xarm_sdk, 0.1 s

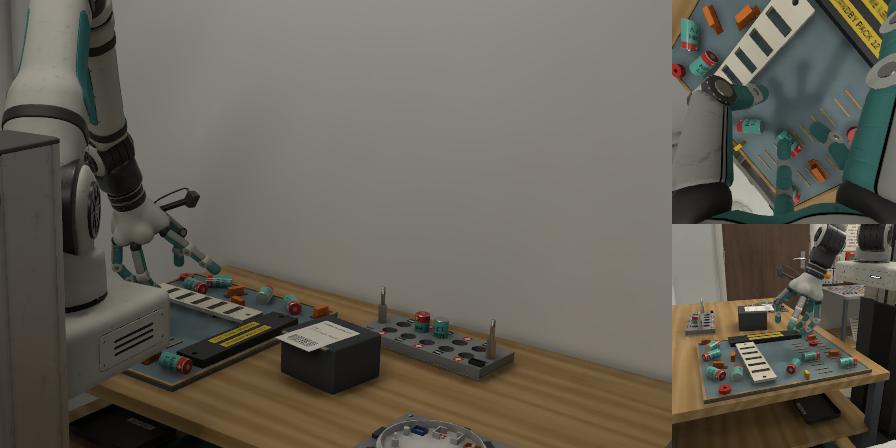R 562 204 109, 40 -12 -91, -87 26 -42, 62, tips 0 -39 147, 112 -37 129, 23 32 147, -23 32 147, -113 -36 129. Base. Camera -782 -792 644, 87 43 -26, 45 -89 4
arm.set_servo_cartesian([561.7, 204.0, 109.2, -155.3, -0.1, -106.7])
arm.set_gripper_position(335)
arm.move_thumb(0.0, -39.1, 146.7)
arm.move_index(112.5, -36.8, 129.2)
arm.move_middle(22.9, 32.0, 146.8)
arm.move_ring(-22.8, 31.8, 146.7)
arm.move_little(-112.7, -36.5, 129.2)
base.move(0.0, 0.0, 0.0)

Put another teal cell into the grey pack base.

arm.set_servo_cartesian([542.5, 253.2, 100.1, -152.8, -2.9, -97.3])
arm.move_thumb(0.0, -38.6, 146.8)
arm.move_index(112.3, -36.8, 129.2)
arm.move_middle(22.8, 31.8, 146.7)
arm.move_ring(-22.9, 32.3, 146.9)
arm.move_little(-112.6, -36.4, 129.3)
base.move(0.1, -0.1, 0.0)
